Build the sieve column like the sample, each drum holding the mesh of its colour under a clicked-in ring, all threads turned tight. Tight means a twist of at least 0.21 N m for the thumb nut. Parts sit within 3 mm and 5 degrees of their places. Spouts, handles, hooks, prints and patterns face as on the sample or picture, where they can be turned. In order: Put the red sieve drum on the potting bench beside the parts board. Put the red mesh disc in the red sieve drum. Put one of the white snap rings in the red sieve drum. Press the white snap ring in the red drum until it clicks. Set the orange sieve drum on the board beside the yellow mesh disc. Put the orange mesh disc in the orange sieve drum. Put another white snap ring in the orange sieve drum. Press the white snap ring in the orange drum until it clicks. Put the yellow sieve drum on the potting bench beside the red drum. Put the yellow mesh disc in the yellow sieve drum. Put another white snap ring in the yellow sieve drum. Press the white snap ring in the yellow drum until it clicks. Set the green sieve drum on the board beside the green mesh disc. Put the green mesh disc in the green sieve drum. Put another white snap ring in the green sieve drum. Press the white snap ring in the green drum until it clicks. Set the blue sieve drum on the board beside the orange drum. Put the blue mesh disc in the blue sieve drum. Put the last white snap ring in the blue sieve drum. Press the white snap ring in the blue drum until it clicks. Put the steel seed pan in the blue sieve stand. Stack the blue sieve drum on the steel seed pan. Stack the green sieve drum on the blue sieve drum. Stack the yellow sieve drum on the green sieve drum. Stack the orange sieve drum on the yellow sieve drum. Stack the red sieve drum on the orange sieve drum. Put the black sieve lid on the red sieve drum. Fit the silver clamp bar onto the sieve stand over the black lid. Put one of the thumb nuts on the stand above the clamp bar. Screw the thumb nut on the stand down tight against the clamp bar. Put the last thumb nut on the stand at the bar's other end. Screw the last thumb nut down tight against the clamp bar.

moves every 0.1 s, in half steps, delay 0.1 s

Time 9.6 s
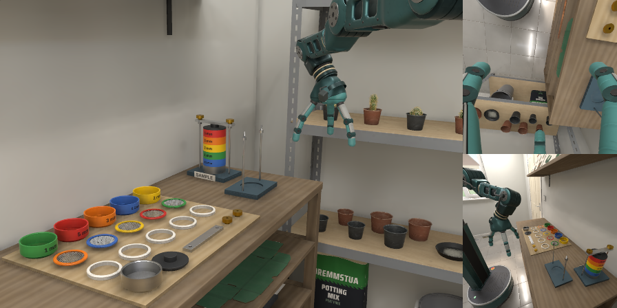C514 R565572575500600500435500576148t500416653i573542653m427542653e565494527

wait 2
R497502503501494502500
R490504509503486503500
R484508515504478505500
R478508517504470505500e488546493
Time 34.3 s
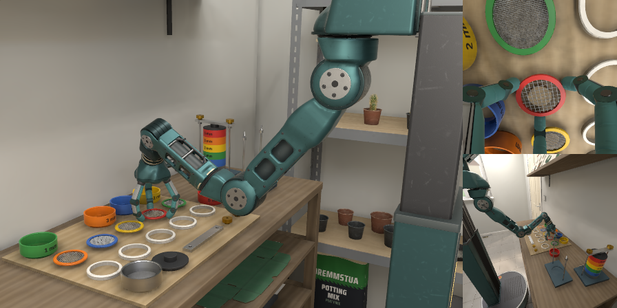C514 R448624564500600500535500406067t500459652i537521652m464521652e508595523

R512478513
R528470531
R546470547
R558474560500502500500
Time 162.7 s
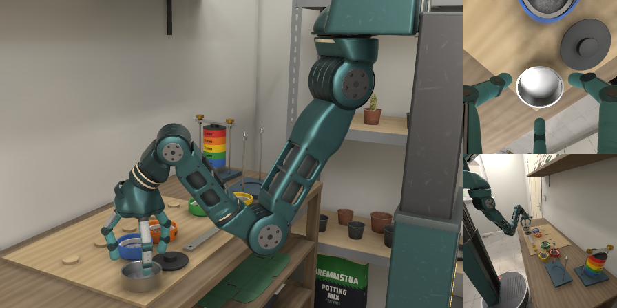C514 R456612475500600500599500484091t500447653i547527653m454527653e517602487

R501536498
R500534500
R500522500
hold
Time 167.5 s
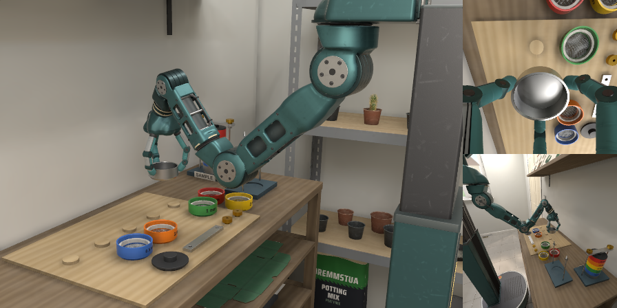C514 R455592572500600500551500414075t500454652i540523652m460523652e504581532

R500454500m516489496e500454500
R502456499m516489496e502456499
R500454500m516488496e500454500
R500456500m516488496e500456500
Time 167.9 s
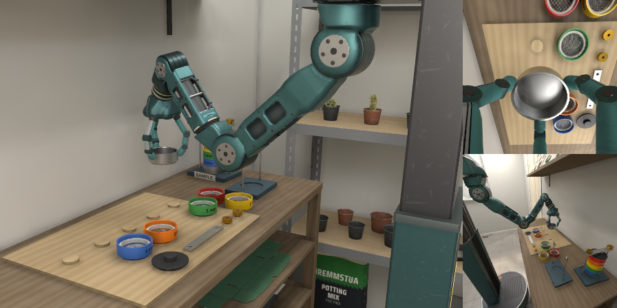C514 R455582572500600500551500414075t500454652i540523652m460523652e503571532

R500456500m516488496e500456500
R499456498m516488496e500458500
R499458498m516488496e500458500
R500458500m516488496e500458500
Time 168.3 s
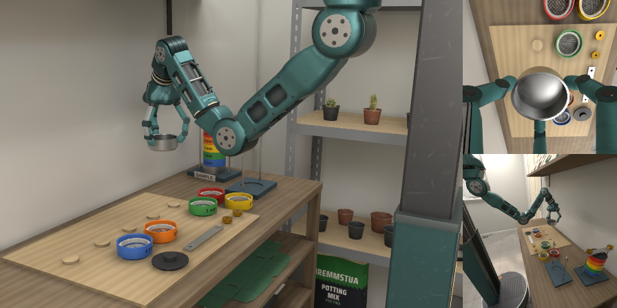C514 R455572572500600500551500414075t500454652i540523652m460523652e503561532

R502458499m516488496e500458500
R502462499m516488496e504462499
R500474500m516488496e505468496
R500488500m516488496e506482498
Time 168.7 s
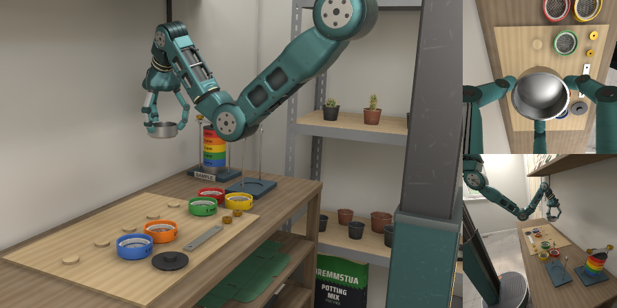C514 R455564572500600500551500414075t500454652i540523652m460523652e503553532

Rm516488496
Rm516488496
Rm516488496
Rm516488496
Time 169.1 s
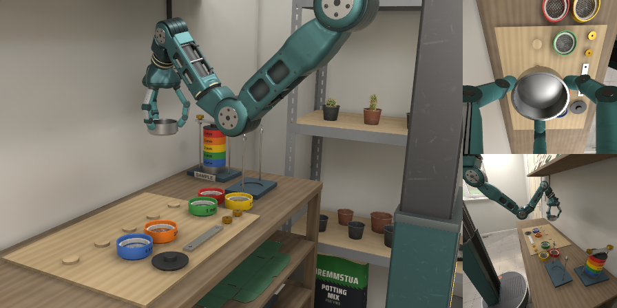C514 R455563572500600500551500414075t500454652i540523652m460523652e504551532

Rm516488496
Rm516488496 B492500494
Rm516488496 B478500481
R504496501m516488496 B462501467
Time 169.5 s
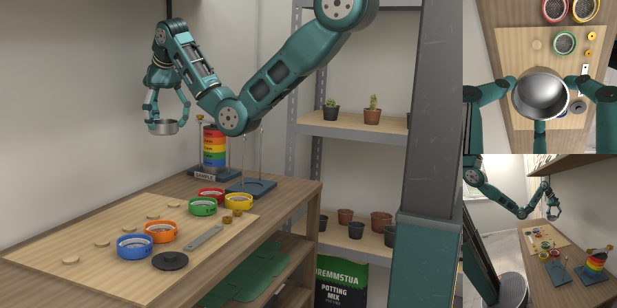C514 R456563572501600500551500414075t500454652i540523652m460523652e505551532

Rm516488496 B450502456
Rm516488496 B444502452
Rm516488496 B446502454
Rm516488496 B454502461
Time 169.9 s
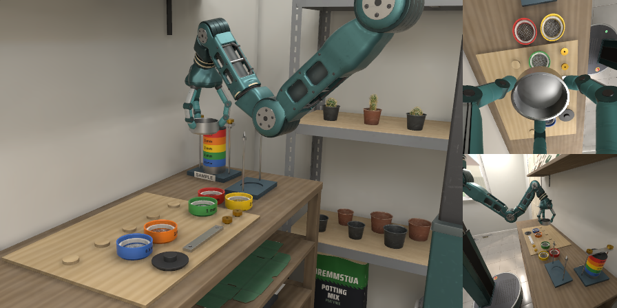C514 R487562575500600500540500408075t500454652i540523652m460523652e526551530

R490504501m516488496 B467501472
Rm516488496 B484500487
R489504503m516487496 B502500491
Rm516487496 B517500480
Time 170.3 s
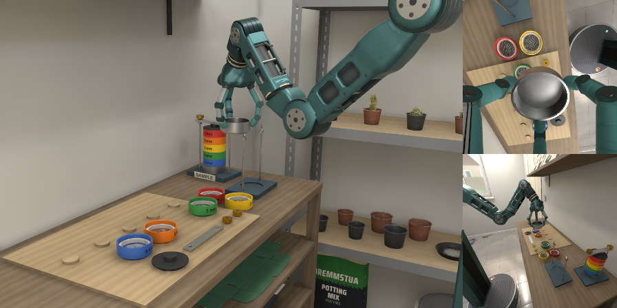C514 R503562575500600501533501406075t500454652i540523652m460523652e543551526

R494504508m516487496 B529499461
Rm516487496 B539498445
Rm515487496 B546498435
R502502506m515487496 B549497432
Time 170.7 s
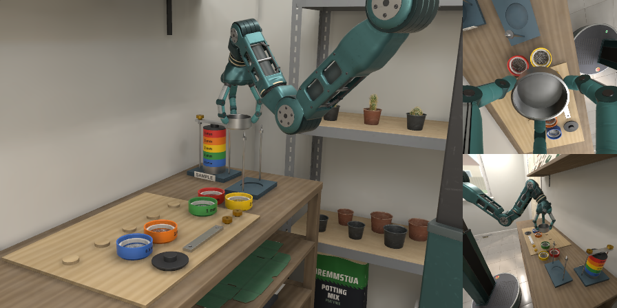C514 R506562595500600500521500402075t500454652i540523652m460523652e540551539

Rm515487496 B548497432
Rm516487496 B543498439
Rm516487496 B535499453
Rm516487496 B523499467
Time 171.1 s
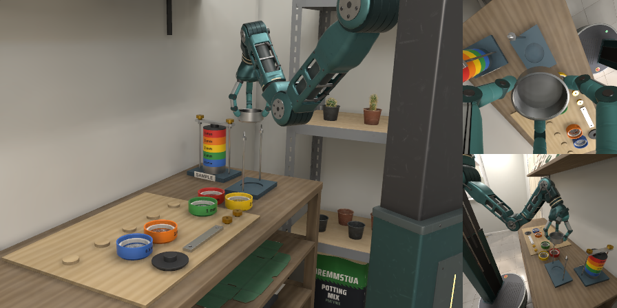C514 R517563626501600500503500400075t500454652i540523652m460523652e540551563

R502494491m516487496 B511500484
R499494490m516487496
Rm516487496
Rm516487496
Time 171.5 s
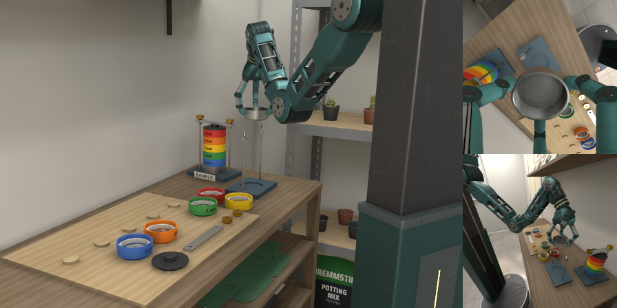C514 R520563631500600500498500400075t500454652i540523652m460523652e541551571

Rm516487496
Rm516487496
Rm516487496
R502498499i484492497m516487496
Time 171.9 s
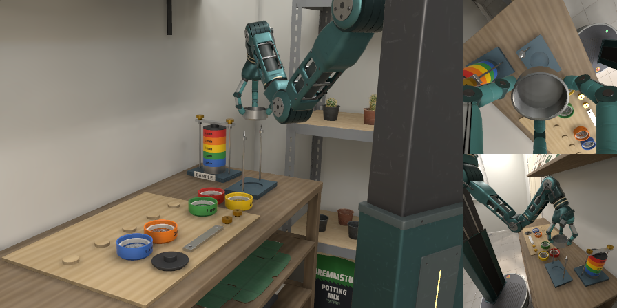C514 R520563631501600500499500400075t500454652i540523652m460523652e541551571

Rm516487496
Rm516487496
Rm516487496
R497508503m516487496
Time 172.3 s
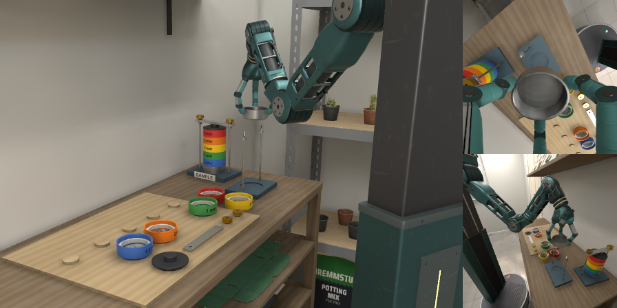C514 R520562631500600500499500400075t500454652i540523652m460523652e541551571

R492522502500502500500m516487496
R492544500m516487496
R496570499500502500500m516487496
R499590498m516487496
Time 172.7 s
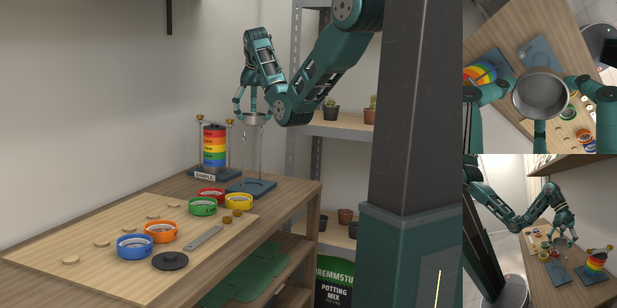C514 R519569631501600500498500400075t500454652i540523652m460523652e541552569

R500598500m516487496
R500600500i485492497m516487496
R500602500m516486496
R500600500m516486496
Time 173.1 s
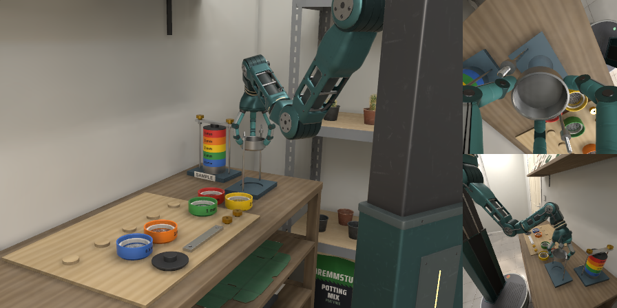C514 R519590631501600500497500400075t500454652i540523652m460523652e545559562

R499600498m516486496
R502594499m516486496
R502580499m516486496
R500560500m516486496
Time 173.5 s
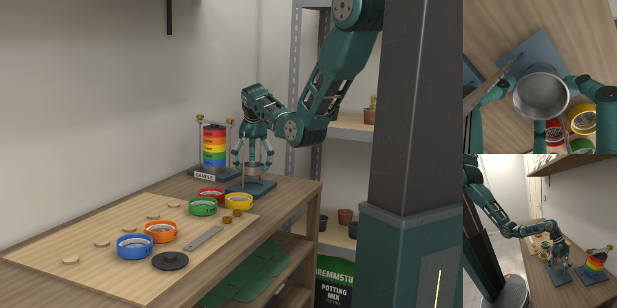C514 R519610631501600500497500400075t500454652i540523652m460523652e548563556

R500540500m516486496
R500524500m516486496
R500518500m516486496
R500514500m516486496
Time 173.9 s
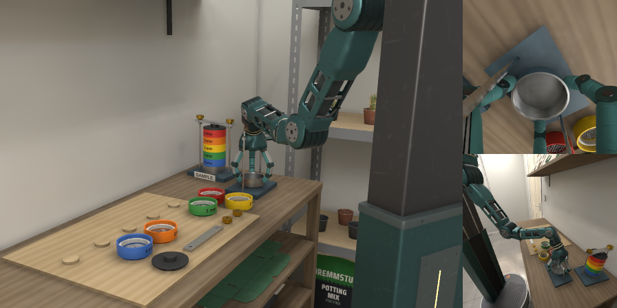C514 R519618631500600500497500400075t500455652i540523652m460523652e548564555

Rt500512498m515487496
Rm515487496
Rm516486496
Rt500513498m516486496
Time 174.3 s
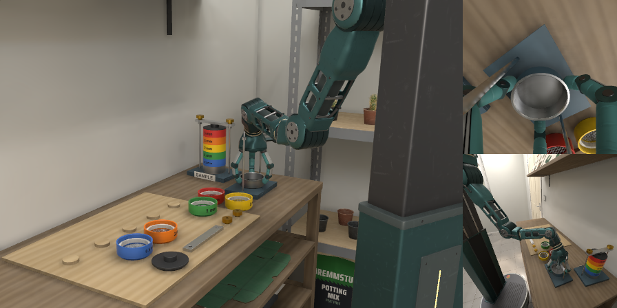C514 R519619631500600501497501400075t500455652i540523652m460523652e548564555

R499504498m515486496
R501496498i485492497m515486496
R500490500i485492497m516486496
R500482500i485492497m516486496
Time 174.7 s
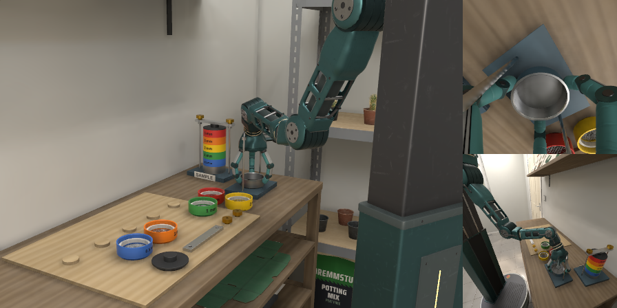C514 R519618631501600500497500400075t500454652i540523652m460523652e548564555

R500482500i485492497m516486496
Ri485492497m516486496
R500496500i485492497m516486496
R500498500i485492497m516486496
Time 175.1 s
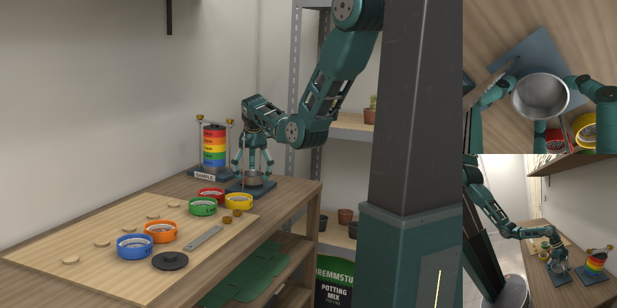C514 R519616631500600500497500400075t500454652i540523652m460523652e548564555

Ri485492497m516486496
R500502500i485492497m516486496
R499508498498500501500i485492497m516486496
R497508497498500499500i485492497m516486496
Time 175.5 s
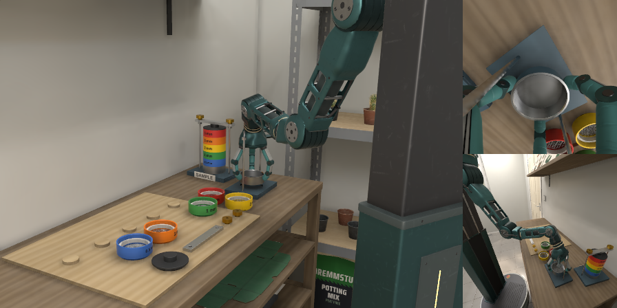C514 R519616631500600500497500400075t500454652i540523652m460523652e548564555

R498502499498500499500i485492497m516486496
R498500501i485492497m516486496
R500506500496500501500i485492497m516486496
R500512500i485492497m516486496
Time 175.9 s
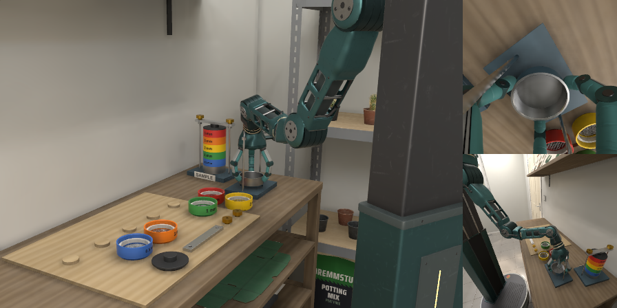C514 R518618631501600498497498400075t500454652i540523652m460523652e548563556

R502514499i485492497m516486496
R502512499i485492497m516486496
Ri485492497m516486496
Ri485492497m516486496
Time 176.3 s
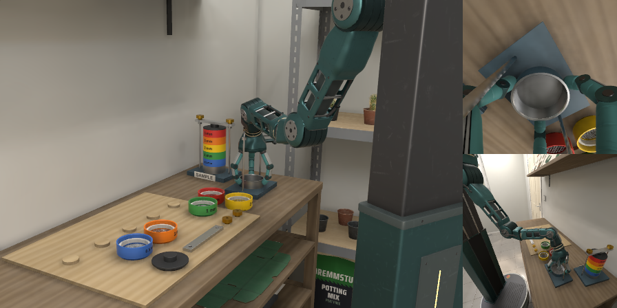C514 R518620631500600497497497400075t500454652i540523652m460523652e548563556

Ri485492497m516485496
Ri486493497m516485496
Rt500507499i492496499m509492498
Rt500501500i499500500m501499500
Rt500499500i501500500m499500500
Rt500498500i501501500m499501500
Rt500498500i502501500m499501500
Rt500498500i502501500m498501500
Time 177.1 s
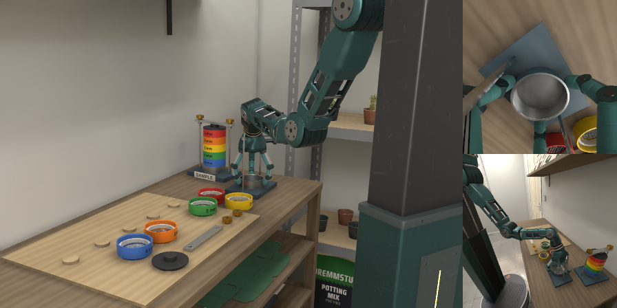C514 R518620631500600497497497400080t500452652i542524652m458524652e548563556

Rt500494500i505503500m494503500
Rm495503500
hold
hold
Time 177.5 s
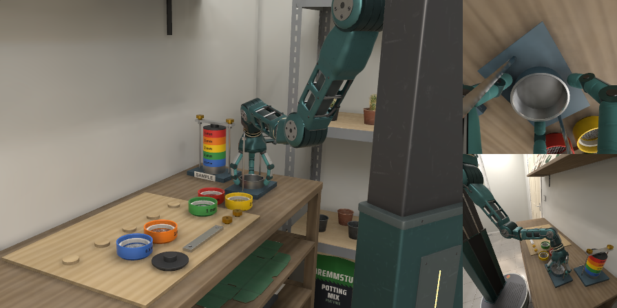C514 R518620631500600497497497400090t500447653i546526652m454527652e548563556

R500492500
R500476500
R500454500
R498428501
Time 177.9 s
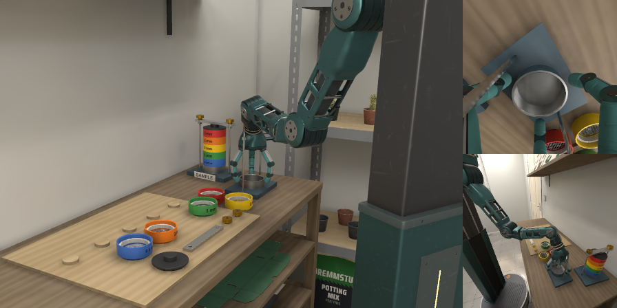C514 R518617631500600497497497400091t500446652i546527652m453527652e548563556

R496414493
R488416481499498498500
R476434461
R462462438
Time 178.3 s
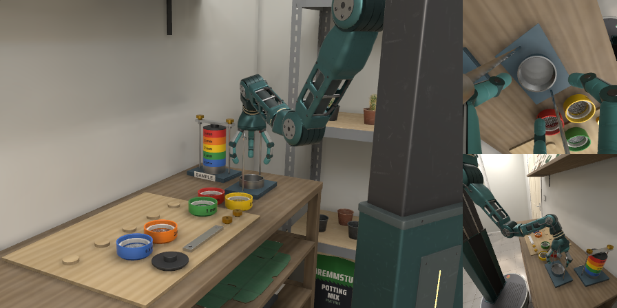C514 R517600628501600497498497400091t500446652i547527652m453527652e547562557

R455488420498498501500
R448504411
R447512407500496500500
R447514407
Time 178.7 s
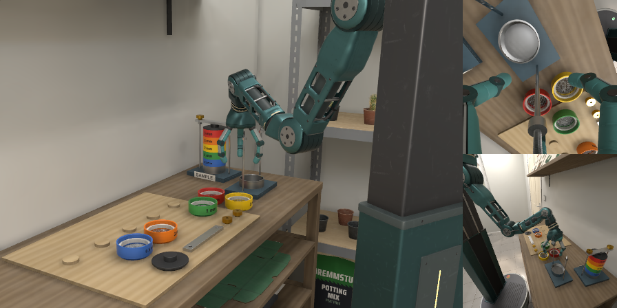C514 R507597611501600497499497400091t500446652i547527652m453527652e544565549

R447514407500496500500
R445514408
R445514408500496500500
R444514406
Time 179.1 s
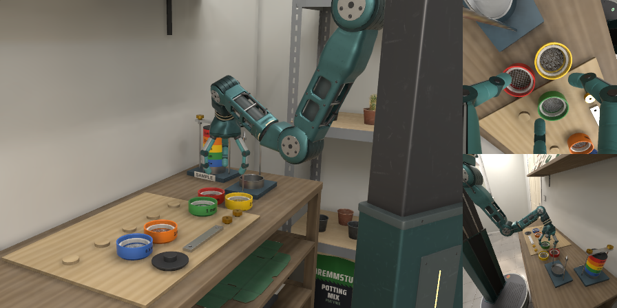C514 R495600592501600498501498400091t500446652i547527652m453527652e543569539

R444514406500496500500
R447514407498496501500
R447514409498496501500
R445514408501496502500
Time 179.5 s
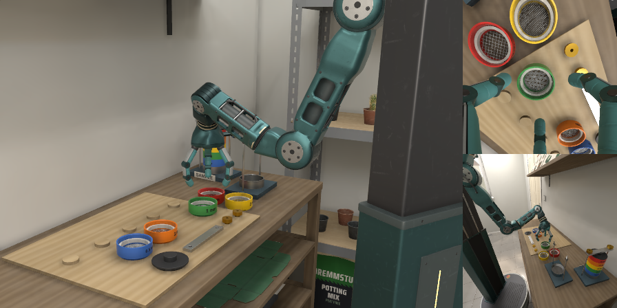C514 R484603572501600499504498400091t500446652i547527652m453527652e540570531

R445512408501496502500
R447512407500496500500
R447514407500496500500
R444514406500496500500
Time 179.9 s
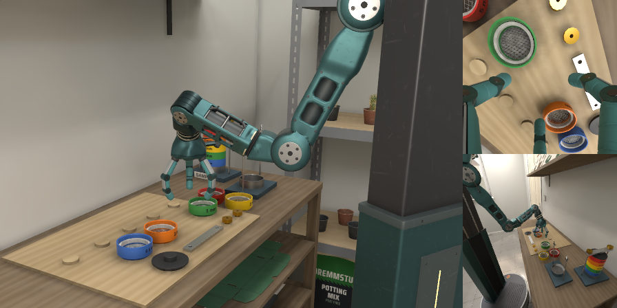C514 R472606553501600500507500400091t500446652i547527652m453527652e536569524

R444512406
R445512408498496501500
R447514407
R447514407501498502500
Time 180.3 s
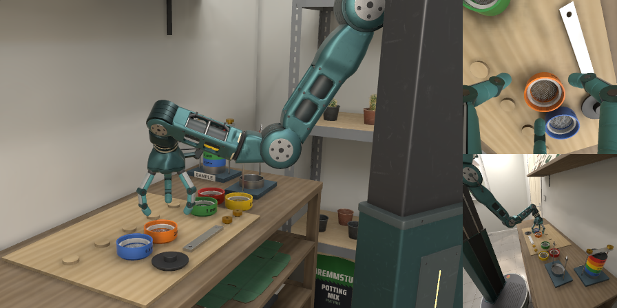C514 R461609533501600500510500400091t500446652i547527652m453527652e528565518

R447512409501498502500
R449512415
R457510427498498501500
R469506445
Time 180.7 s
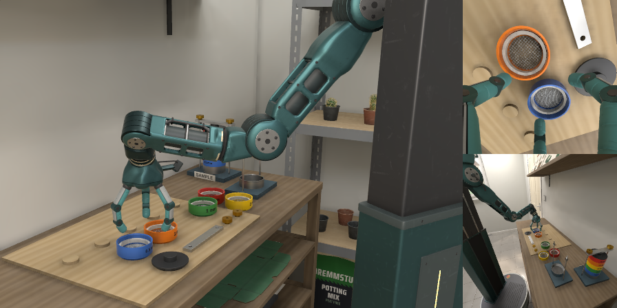C514 R450612515500600500511500401091t500446652i547527652m453527652e518558509

R481504466
R492502486
hold
hold
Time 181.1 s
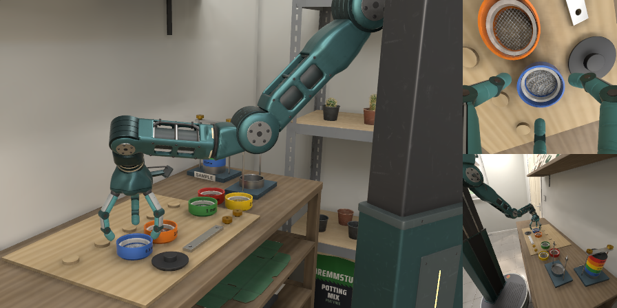C514 R446613509500600500511500401091t500446652i547527652m453527652e512554505

hold
hold
R502514499500498500500
R502528499
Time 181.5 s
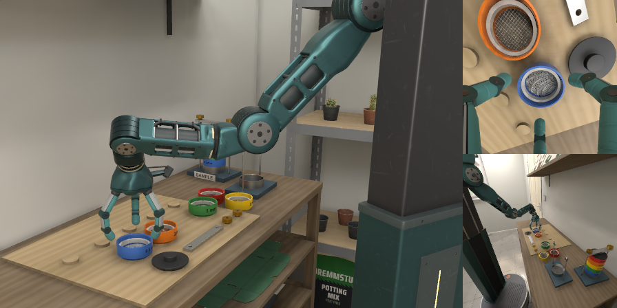C514 R446613509500600500512500401091t500446652i547527652m453527652e513554505

R504536499
R500532500
R500520500
hold
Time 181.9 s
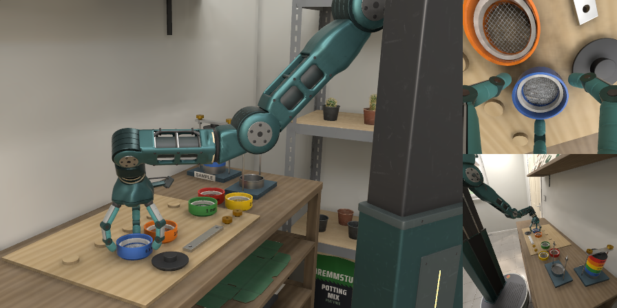C514 R446620509500600500512500401091t500446652i547527652m453527652e512554505

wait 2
Rt500506500i495497500m505497500
Rt500511500i490494500m510494500
Rt500512500i490494500m511494500
Rt500511500i490494500m510494500
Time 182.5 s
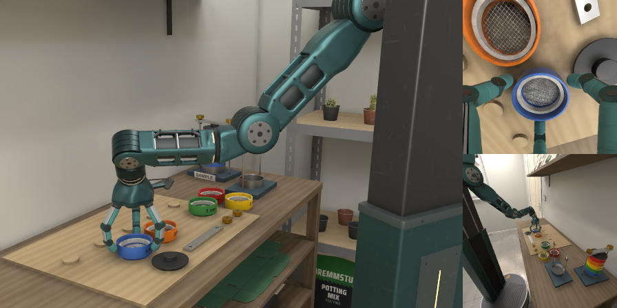C514 R446620509500600500512500401082t500451653i543525652m457525652e513554505

Rt500502499i496498499m504498499
Rt500507498i489494498m511494498
Rt500513497i482490496m517490496
Ri483490496
R501490502
R501472504
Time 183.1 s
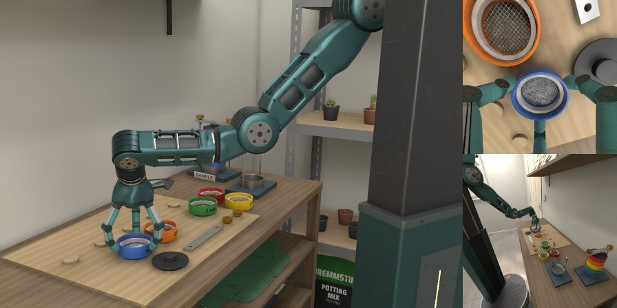C514 R446620509500600500512500401076t500454652i540523653m460523652e513554505

R507454517
R518440538
R530436564
R538442585
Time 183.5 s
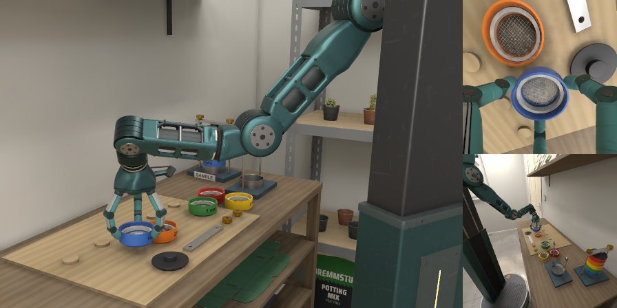C514 R448611512500600500512500401076t500454652i540523653m460523652e515556507

R544450595
R544456595
R542456596
R541454594
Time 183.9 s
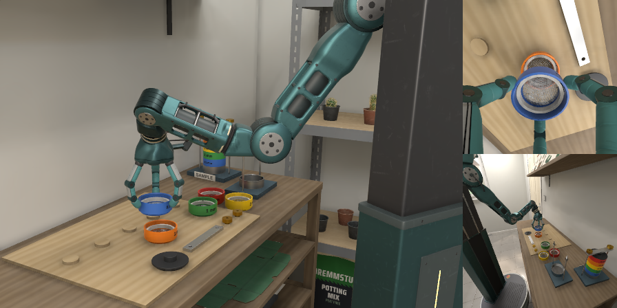C514 R457600531500600499512499401075t500454652i540523653m460523652e522562516

R542454596
R544454595
R544454595
R542454596
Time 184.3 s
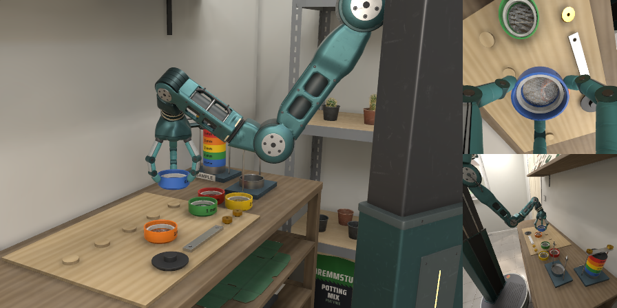C514 R466591551500600499512499401075t500454652i540523653m460523652e525564524

R542454596
R541454594
R544454595
R546456595
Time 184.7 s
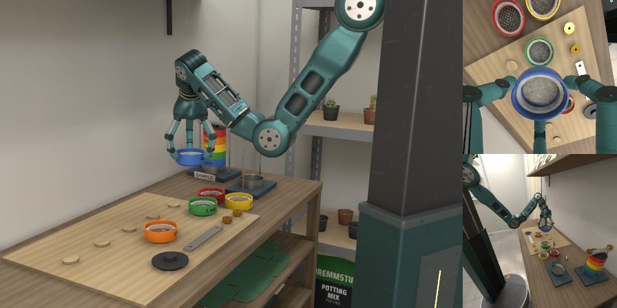C514 R475581571500600499512499401075t500454652i540523653m460523652e526562534

R550460596502502499500
R555464592502506499500
R559468591500508500500
R563472590500510500500
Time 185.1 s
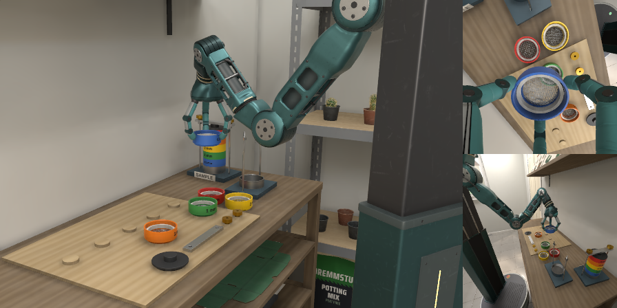C514 R485573591500600500511500401075t500454652i540523653m460523652e527559546

R568476588500510500500
R572480587502510499500
R574484584502510499500
R574484584502510499500
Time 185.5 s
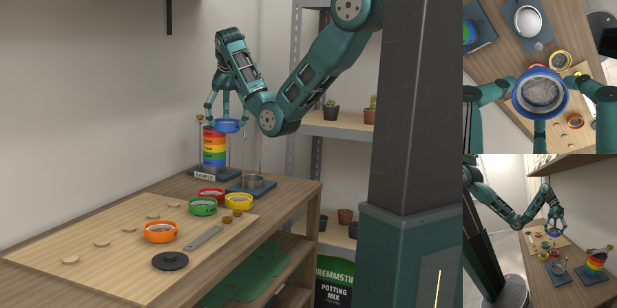C514 R499567610500600499504499400075t500454652i540523653m460523652e532556557

R570486579500510500500
R563488571500508500500
R550496554
R529510533
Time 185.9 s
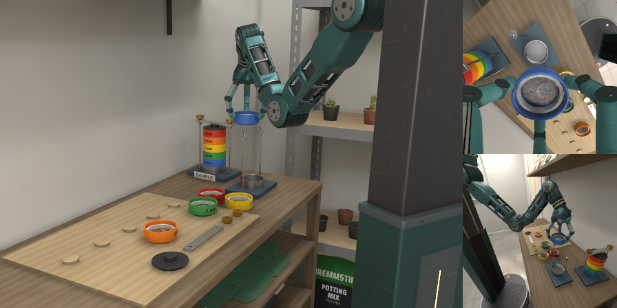C514 R514565626500600499497499400075t500454652i540523653m460523652e538552568

R513516515
hold
hold
hold
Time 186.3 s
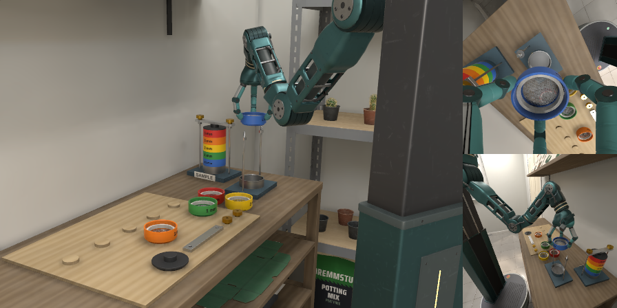C514 R519567631500600499496499400075t500454652i540523653m460523652e541552569

R500500500
R500510500
R500526500
R499548498
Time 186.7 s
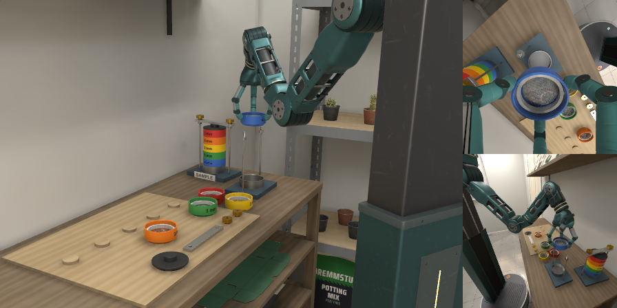C514 R518567631500600500496500400075t500454652i540523653m460523652e541552569

R498572501
R500590500
R500598500
R500600500
